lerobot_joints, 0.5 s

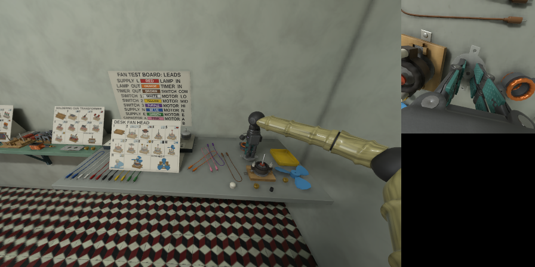R joints 102 47 80 87 98 89 -48, 837 -302 61, 0 0 -100, 100 -5 0, 21. Torso joints 480. Base. Camera 142 0 558, 89 1 -46, 1 -100 0
{"j1.pos": 101.6, "j2.pos": 47.1, "j3.pos": 79.8, "j4.pos": 87.3, "j5.pos": 98.1, "j6.pos": 88.9, "j7.pos": -48.0, "grip.pos": 18, "t1.pos": 479.6, "forward.pos": 0.0, "left.pos": 0.0, "turn_left.pos": 0.0}

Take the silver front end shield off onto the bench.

{"j1.pos": 99.1, "j2.pos": 47.5, "j3.pos": 79.8, "j4.pos": 88.0, "j5.pos": 96.2, "j6.pos": 86.6, "j7.pos": -48.0, "grip.pos": 0, "t1.pos": 479.4, "forward.pos": -0.1, "left.pos": 0.0, "turn_left.pos": 0.0}
